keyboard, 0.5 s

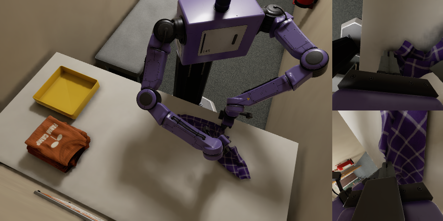R 305 1026 399, 47 77 43, -60 64 -48, 3. L 325 1058 507, 0 100 0, -30 0 -95, 4. Base. Camera 1093, 2 87 49, 100 -2 0

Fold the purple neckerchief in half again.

R> z3 L> a6 f17 s4 j1 z3
